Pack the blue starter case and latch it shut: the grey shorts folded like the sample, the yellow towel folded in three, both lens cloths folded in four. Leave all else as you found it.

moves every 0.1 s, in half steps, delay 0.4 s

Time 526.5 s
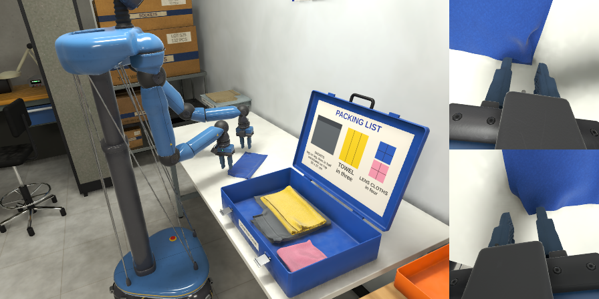C525 R489696618506600499591494460033e426649566 L519696677505600499409505540033e437631669

R500488500 L500486500
R500496500
hold
hold
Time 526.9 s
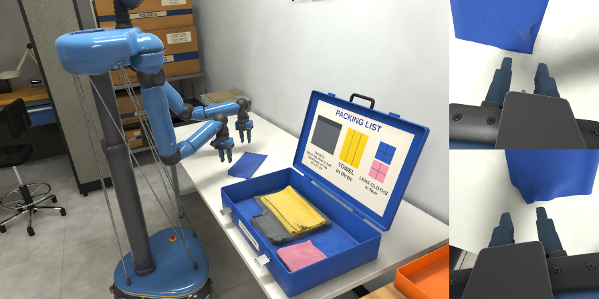C525 R489687618506600499591494460033e428648567 L519687677506600499409506540033e436632669

R506500500500496500500 L497500501498496499500
R516500502500492500500 L495500502498492499500
R533500504500484500500 L490500503500484500500
R547498507499476502500 L486500503499476502503
R556498510499470502500 L482500502499472504500
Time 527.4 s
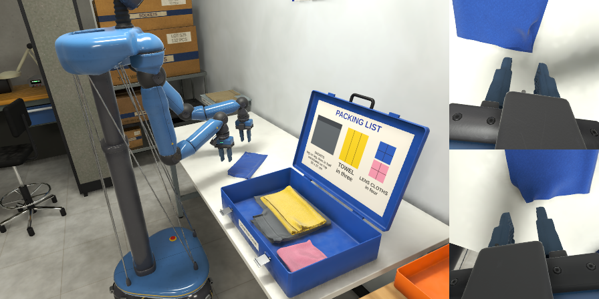C525 R490687618506600499592494460033e428648568 L519686677506600499408506540033e436632669

R562498512499468502500 L485500501499468502500
R563500515499466502500 L485500499499466502500
R559500518499466502500 L486500497499466504500
R556498521497466501500 L489500496499464504500
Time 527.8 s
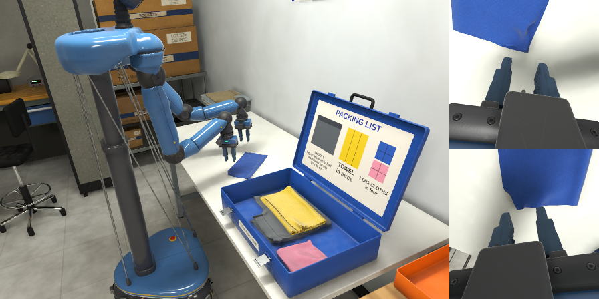C525 R496687619506600499596494471033e432648571 L517687677506600499404506529033e434633669

R556498523497466501500 L491500495499464502500
R554498527499466502500 L493500491499466502500
R552498528499466502500 L495500485499466504500
R549498529499466502500 L498500482499466504500
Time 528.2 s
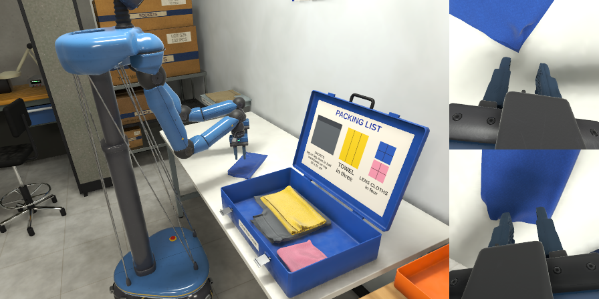C525 R511687623504600500600496500033e446644579 L513687677504600499400504500036e432635669

R548498531500466500500 L501498481499466502500
R544498531500466500500 L503498482499466502500
R540498530499466502500 L504498482497466501500
R536498530499466502500 L509500482497466501500
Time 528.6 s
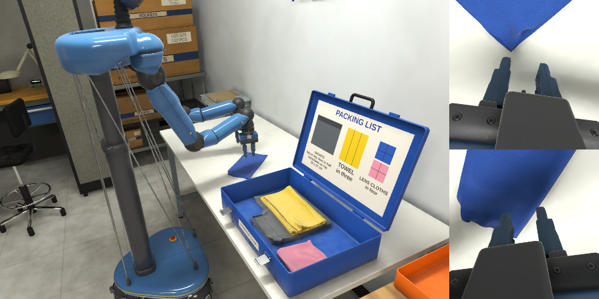C525 R523687629502600499596499526033e458638586 L512687675502600499404502473036e432635668

R535498532499466502500 L511500481499466504500
R532498533499464502500 L514498480499466504500
R530498533499466502500 L518498481499468502500
R525498531499470502500 L517500483499470502500
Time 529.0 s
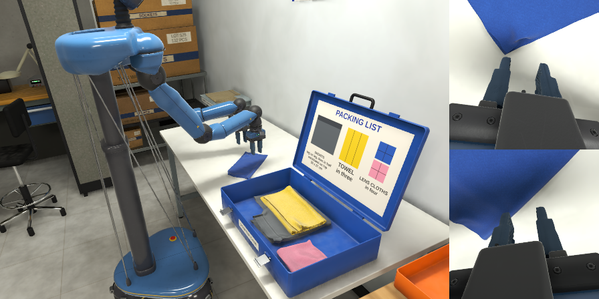C525 R533686636500600499586500551033e467631593 L513687671501600499414500449036e433634666

R518498526500474500500 L514500484499474502500
R512498519500482500500 L513498488499482502500
R507498511500490500500 L507498492498488499500
L503498497
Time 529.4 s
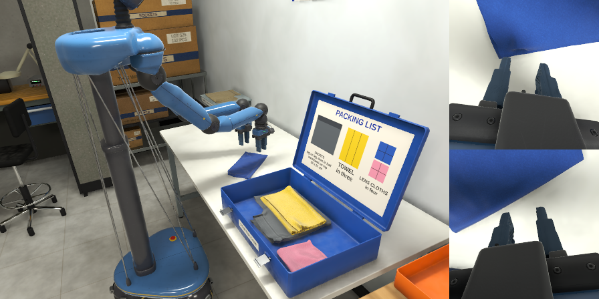C525 R540686643499600498570503572033e476622600 L517687666499600498430498429036e438631665

R500500500500498500500
hold
hold
B500499501
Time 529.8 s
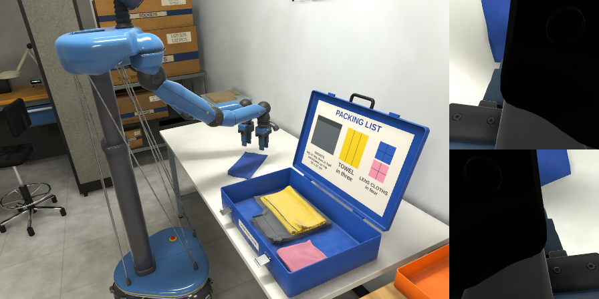C525 R542686647499600497561503579033e478618602 L519687664499600497440497420036e440630665

B503492511
B507481528
R503500499 B511470544
B514464552
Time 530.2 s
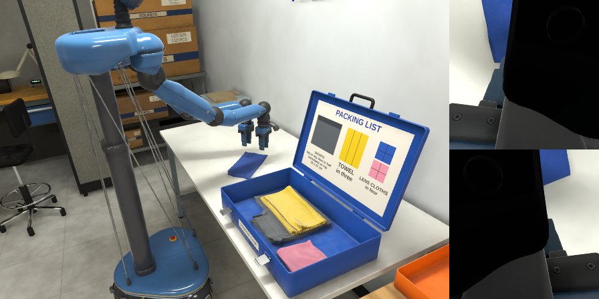C525 R542686647499600497560503580033e478618603 L519687664499600497440497420036e440630665

B515463554
B512468547
B508478533
L495498504500500500500 B503491515
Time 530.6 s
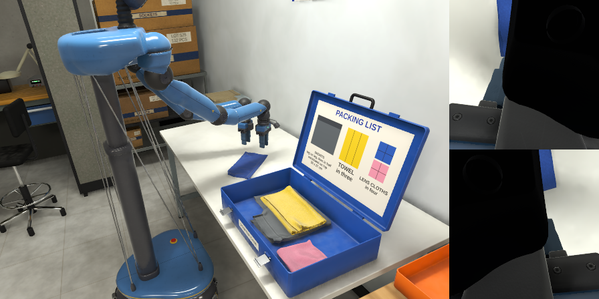C525 R544686657499600497550503587033e487618605 L519686671500600497450497413036e441630662

hold
hold
hold
hold
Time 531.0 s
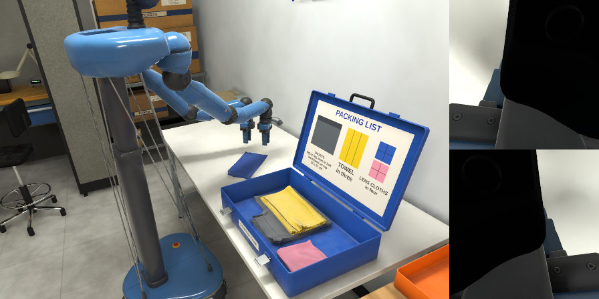C525 R547687664499600497541503591033e493618607 L521687676499600497459497409036e442630659

hold
hold
hold
hold
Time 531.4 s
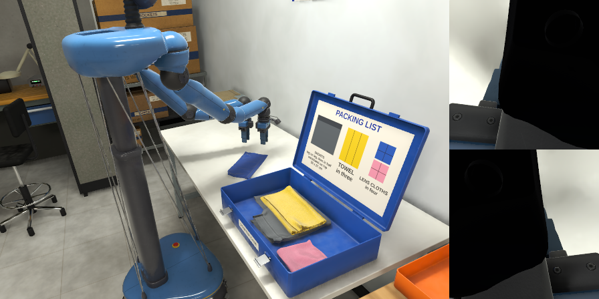C525 R545686665499600497541503591033e493618607 L519686677499600497459497409036e442629659

R497500501 L497500501
R500510500e500510500 L500510500e500510500
R501526498e500528500 L501526498e500528500
R501538498e500540500 L501538498e500540500
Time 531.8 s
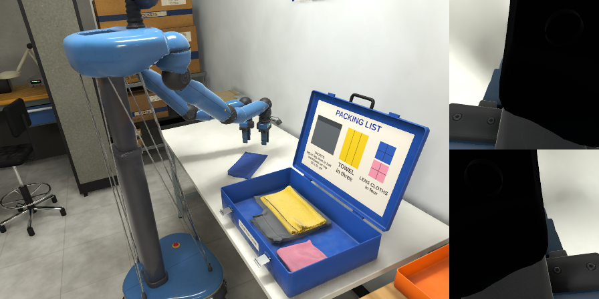C525 R546686664499600497541503591033e493618607 L520687676499600497459497409036e442629659

R500540500e500542500 L500540500e500542500
R499532502e500536500 L499532502e500536500
R499518502e500520500 L499518502e500520500
hold
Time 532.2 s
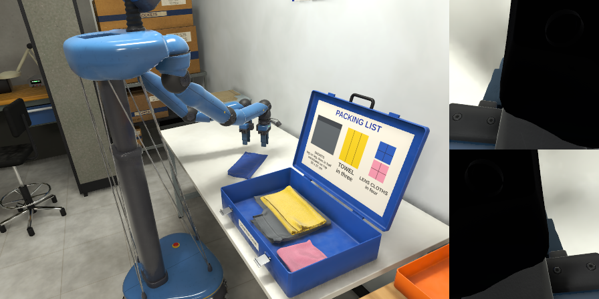C525 R546692664499600497541503591033e493623607 L520692676499600497459497409036e442634659

hold
R499500497
hold
hold
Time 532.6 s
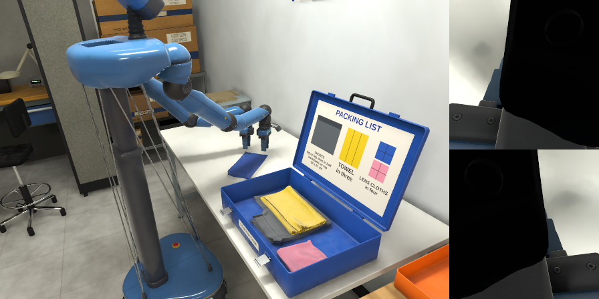C525 R546696665499600497541503591033e493628607 L520697676499600497459497409036e442639659

R500502500 L500502500
R500506500 L500506500
R501512503 L500512500
R501522503 L499520502
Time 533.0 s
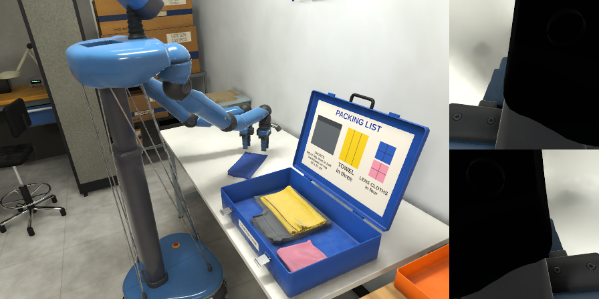C525 R546696664499600497541503591033e493628607 L520697676499600497459497409036e442639659

R501530503 L501528503
R501532503502500501500 L501532503502498501500
R502530501 L502532501
R500530500 L500528500500500500500
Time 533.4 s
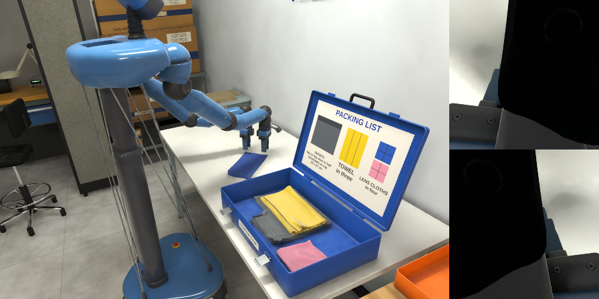C525 R546699665499600497541503591033e494627608 L520699676499600497459497409036e442639659

R500522500 L498520499
R500512500 L500512500
R498508499 L500508500
hold
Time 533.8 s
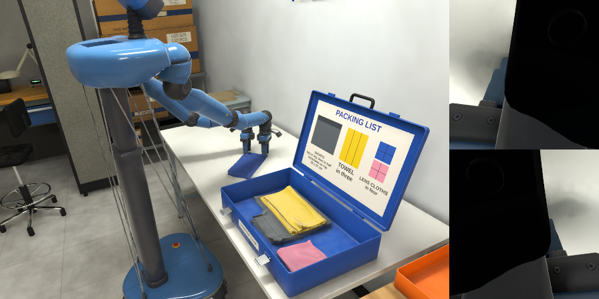C525 R546707665498600497541503591033e496623610 L520707677498600497460497409036e444638660

hold
R500508500500500500496 L500508500500500500497
hold
R498508499500500500492 L500508500500500500496
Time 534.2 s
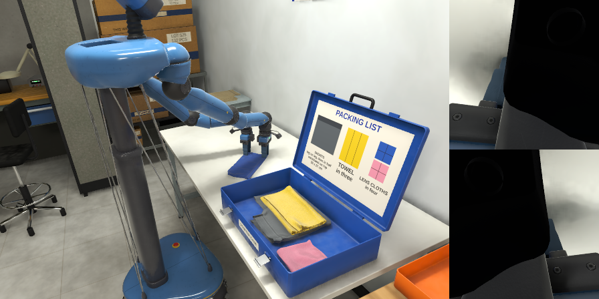C525 R546707665499600497541503591033e497621611 L520707677499600497459497409036e444638660

R499508497 L499508497
R498508496500500500488 L499508497502500501496
R498508496 L498508496
R499508494500500500496 L498508496500500500496
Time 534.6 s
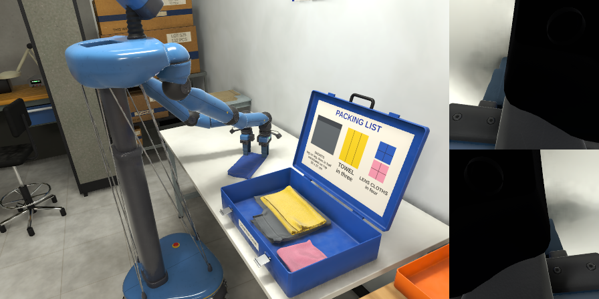C525 R546707665499600497541503591033e497621611 L520707677499600496459496409032e444638660

R497508493 L496508495
R497510493 L496508495502500501496
hold
L499508497500500500497
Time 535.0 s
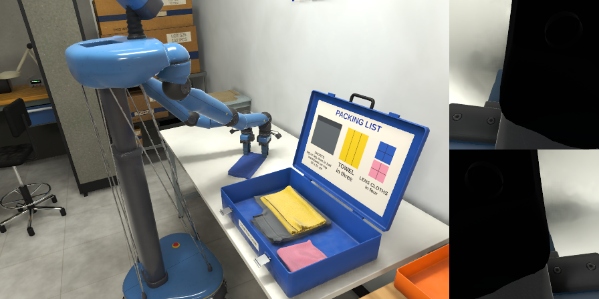C525 R546707665499600497541503591017e496623610 L520707676499600497459496409024e444638659

L498508499
hold
R498510496499500502496 L498508499500500500496
R497510493
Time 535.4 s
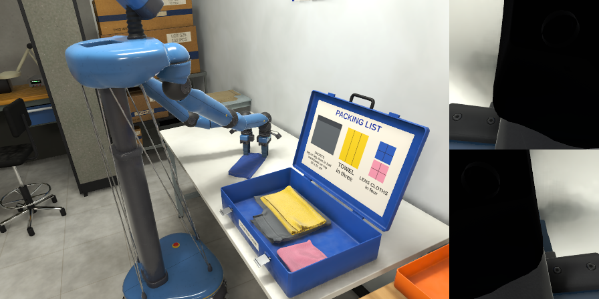C525 R546707664499600498541502591017e495624609 L519707675499600497459497409018e443639659

R497510493497500501492 L498508496502500501496
R496510492 L496508495
R497510493500500500497 L496510495499500502497
R497510493 L496510495499500502500
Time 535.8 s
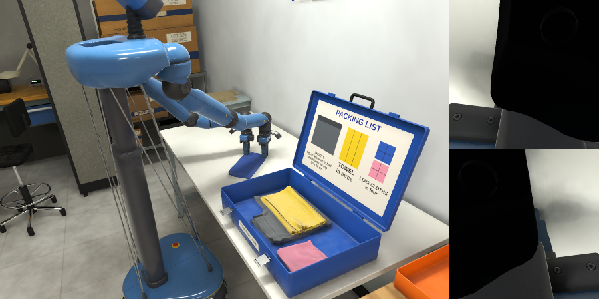C525 R546707664499600498541502591017e496625609 L519707675499600497459497409014e443639659

R497510493 L494510494499500502497
R498510492 L494510494
R497510491 L496510492
R497510491 L496510492
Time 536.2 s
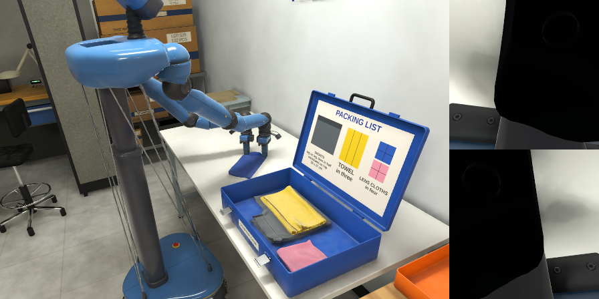C525 R545707663499600498541503591003e495626608 L519707675499600497460497409008e442639659

L494510494501500503497
hold
R499510494
L497510498499500502505
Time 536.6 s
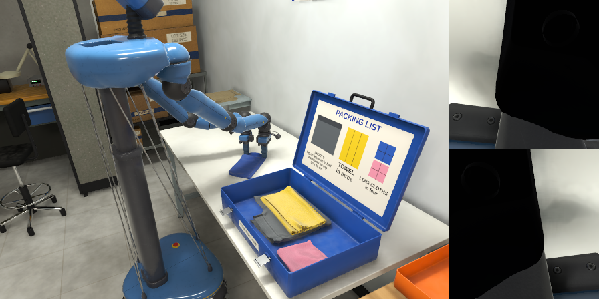C525 R545707662499600498541502591003e494628607 L519707674500600497460497409002e442640658

hold
R499506494 L497506498
R499502494 L497502498
R499494497 L497494498
R498484496 L498486496
R497478493 L496478495
